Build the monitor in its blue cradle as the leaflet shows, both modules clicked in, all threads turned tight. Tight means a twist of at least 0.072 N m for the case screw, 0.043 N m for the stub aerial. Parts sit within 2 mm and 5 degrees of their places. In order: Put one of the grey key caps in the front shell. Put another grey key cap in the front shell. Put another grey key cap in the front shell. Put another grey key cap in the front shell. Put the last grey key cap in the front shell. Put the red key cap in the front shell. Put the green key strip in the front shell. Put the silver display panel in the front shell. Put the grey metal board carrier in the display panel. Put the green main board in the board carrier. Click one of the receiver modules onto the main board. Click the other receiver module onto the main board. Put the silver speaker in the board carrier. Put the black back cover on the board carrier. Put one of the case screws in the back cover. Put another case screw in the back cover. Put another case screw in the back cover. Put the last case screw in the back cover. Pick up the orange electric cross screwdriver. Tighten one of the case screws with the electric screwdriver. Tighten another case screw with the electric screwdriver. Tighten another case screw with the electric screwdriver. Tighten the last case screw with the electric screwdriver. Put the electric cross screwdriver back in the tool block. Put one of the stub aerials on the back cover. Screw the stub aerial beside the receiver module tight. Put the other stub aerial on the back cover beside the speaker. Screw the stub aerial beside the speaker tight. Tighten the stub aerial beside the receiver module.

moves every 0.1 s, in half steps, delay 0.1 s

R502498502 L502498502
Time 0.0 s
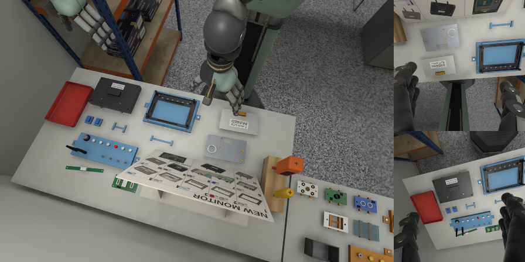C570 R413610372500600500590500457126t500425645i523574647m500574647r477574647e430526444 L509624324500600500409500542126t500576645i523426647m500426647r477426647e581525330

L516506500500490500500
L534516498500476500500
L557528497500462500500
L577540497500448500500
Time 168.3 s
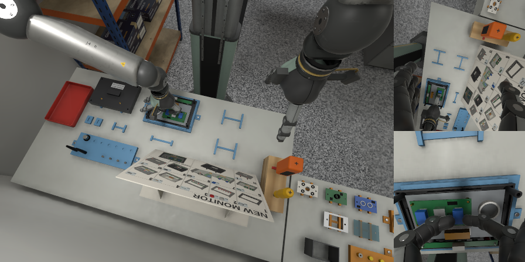C570 R462686342500600499404500526010t500484629i523604628m500512630r477604628e403569344 L546603304500600500491500400126t500576645i523426647m500426647r477426647e613511319

hold
R498502502
R498506502
hold
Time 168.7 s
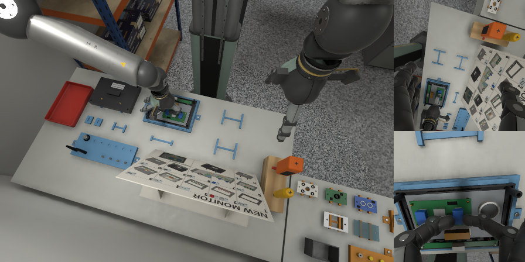C570 R462687342500600499404500526010t500485629i523604628m500512630r477604628e403570344 L546603304500600500491500400126t500576645i523426647m500426647r477426647e613511319

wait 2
Rt500503499m500496498
Rt500500499m500499500
Rt500499500m500501500
hold
Rt500498500m500502500
Rt500496500m500504500
Rt500497500i500499501m500504500r500499501
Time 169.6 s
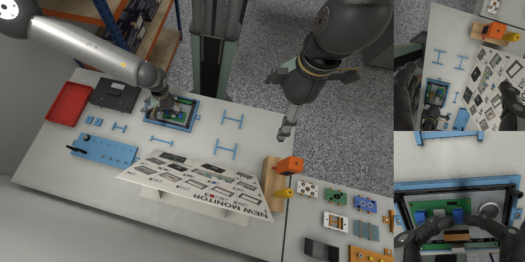C570 R462687342500600499404500526014t500483629i523604628m500514631r477604628e403570344 L546604304500600500491500400126t500576645i523426647m500426647r477426647e613511319

hold
Rm500502500
hold
R498492502
R498478502
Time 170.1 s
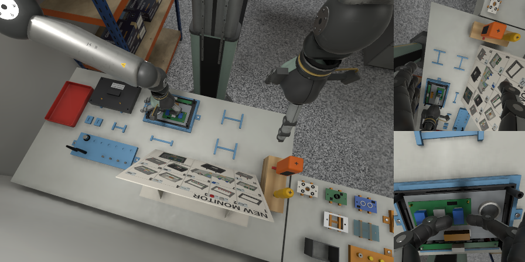C570 R462686342500600499404500526019t500481629i523603629m500517631r477603629e402570344 L546604304500600500491500400126t500576645i523426647m500426647r477426647e613511319

R498476502
R500488502
hold
hold
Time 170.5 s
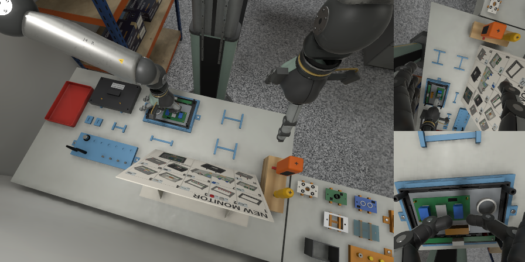C570 R462683341500600499404500526019t500481629i523603629m500517631r477603629e402568344 L546604304500600500491500400126t500576645i523426647m500426647r477426647e613511319

hold
R487482499t500498500m500502500
R470468494500502500500
R439476485500508500500
R413490477500512500500
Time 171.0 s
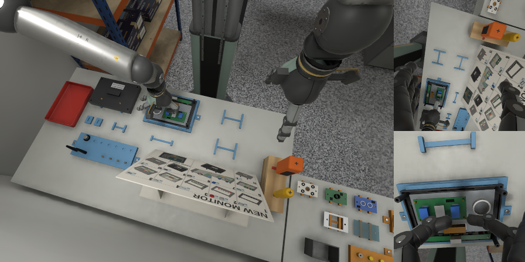C570 R458679340500600499404500528022t500480629i523603629m500519631r477603629e396563347 L546604304500600500491500400126t500576645i523426647m500426647r477426647e613511319

R398496474500512498500
R395498472500512498500e433488564
R398500474500512500500e446494559
R400500473500512500500
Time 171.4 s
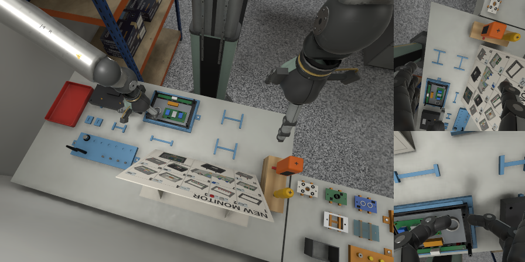C570 R436679334500600499407500537022t500479629i523603629m500519631r477603629e381559360 L545603304500600500491500400126t500576645i523426647m500426647r477426647e613511319

R397498470500514500500
R397498472500514500500
R399498472500512502500
R397500470500512502500
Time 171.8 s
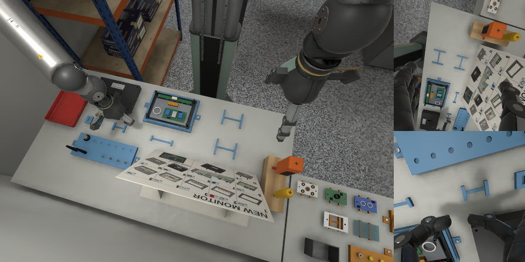C570 R413679328500600499411500546022t500479629i523603629m500519631r477603629e374556369 L545603304500600500491500400126t500576645i523426647m500426647r477426647e613511319

R399500472500512500500
R401498471500512500500
R399500472500514500500e495510513
R406502474500512500500
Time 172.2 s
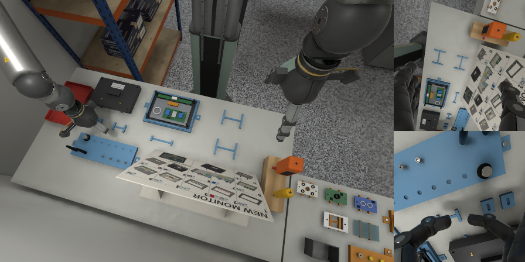C570 R390679321500600500416500554022t500479629i523603629m500519631r477603629e372556373 L545603304500600500491500400126t500576645i523426647m500426647r477426647e613510319

R427514484500510502500
R456524487
R481518496500502500500
hold
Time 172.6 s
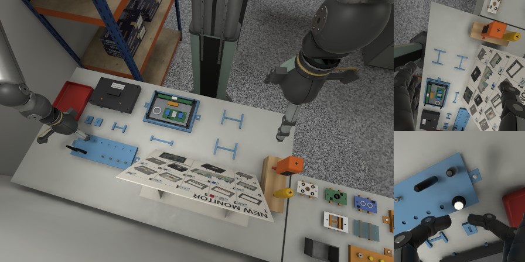C570 R376683317500600500419500559022t500479629i523603629m500519631r477603629e373559371 L545603304500600500491500400126t500576645i523426647m500426647r477426647e613511319

hold
hold
hold
hold
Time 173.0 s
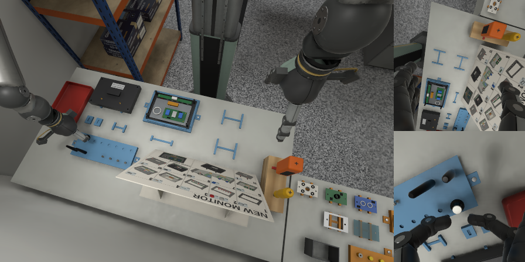C570 R376683317500600500419500559022t500479629i523603629m500519631r477603629e373559371 L545603304500600500491500400126t500576645i523426647m500426647r477426647e613510319

R502514500
R503528497
R504530499
R502520500
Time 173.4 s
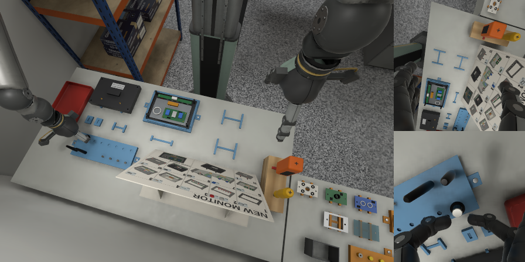C570 R376687316500600500419500559022t500479629i523603629m500519631r477603629e375562369 L545603304500600500491500400126t500576645i523426647m500426647r477426647e613510319

R503510503
hold
hold
hold
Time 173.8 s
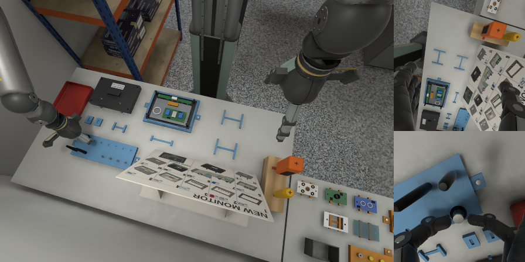C570 R376689316500600500419500559022t500479629i523603629m500519631r477603629e376563369 L545603304500600500491500400126t500576645i523426647m500426647r477426647e613510319

R500498500
hold
Rt500504500m500496500
Rt500506500m500495500
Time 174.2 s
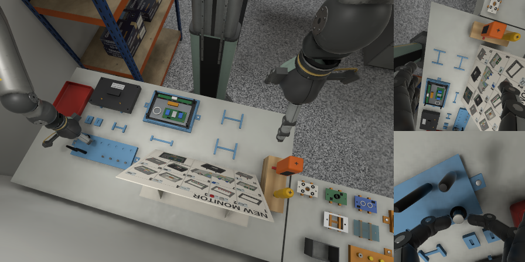C570 R376689316500600500419500559021t500480629i523603629m500519631r477603629e376563369 L545603304500600500491500400126t500576645i523426647m500426647r477426647e613510319

Rm500495500
Rt500504500m500495500
Rt500503500m500495500
Rt500499499m500498499r500499501
Rt500500498i500498502m500496497r500496504
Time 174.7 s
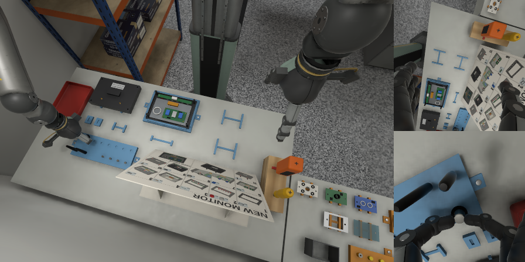C570 R376689316500600500419500559012t500484630i523603629m500514632r477603629e376563369 L545603304500600500491500400126t500576645i523426647m500426647r477426647e613510319

Ri500495504r500494505
Rt500503499i500494505m500496499r500494505
Rt500503499m500497499r500495504
Ri500495504r500495504
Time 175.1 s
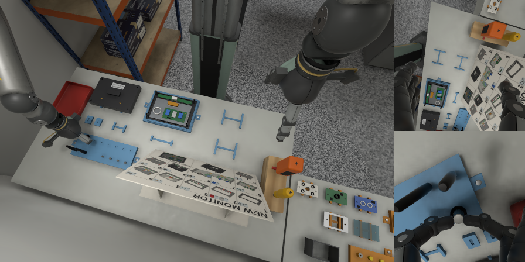C570 R376689316500600500419500559012t500483629i523598633m500513630r477597634e376563369 L545603304500600500491500400126t500576645i523426647m500426647r477426647e613510319

Ri500495503r500496503
hold
R500492502i500497502
R500478502i500497502r500499501
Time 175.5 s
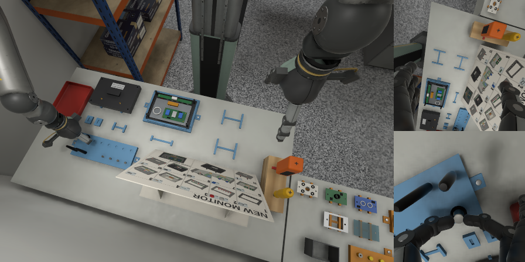C570 R376688316500600500419500559012t500484629i523592637m500513630r477593637e376563369 L545603304500600500491500400126t500576645i523426647m500426647r477426647e613510319

R503460503
R510442506500502502500
R532444513r500502498
R563462527500504500500
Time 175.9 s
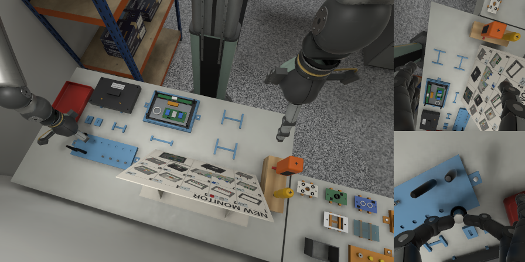C570 R380678317499600500420499560012t500484629i523590639m500513630r477592638e372556373 L545603304500600500491500400126t500576645i523426647m500426647r477426647e613510319

R586482536500506500500
R592492537500506500500
R593498538500506500500
R595500538500506498500
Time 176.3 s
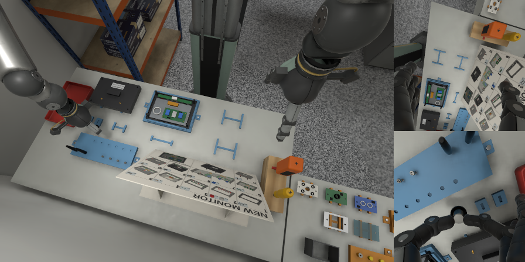C570 R396676324499600500422499563012t500484629i523589639m500513630r477590639e371556375 L545603304500600500491500400126t500576645i523426647m500426647r477426647e613510319

R595500538500506498500
R593498538500506500500e515512476
R595498540502506500500e522516468
R595498540502506500500e525520466
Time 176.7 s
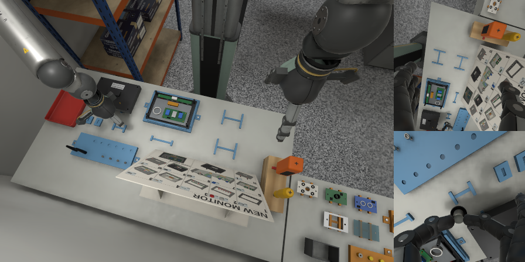C570 R417676332499600500425500567012t500484629i523589639m500513630r477590639e374560371 L545603304500600500491500400126t500576645i523426647m500426647r477426647e613510319

R593500538500508498500e529522465
R591500539500506498500
R591502539500506500500
R588510535500506500500
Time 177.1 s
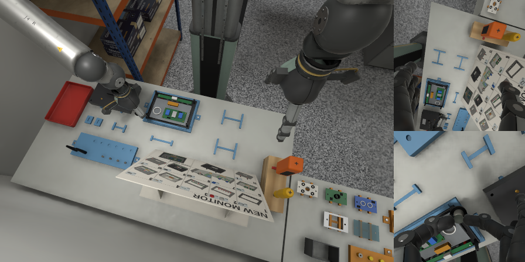C570 R438676340500600500429500570012t500484629i523589639m500513630r477590639e381565362 L545603304500600500491500400126t500576645i523426647m500426647r477426647e613510319

R570524527500504500500
R537540516500502500500
R510538506
R501520504
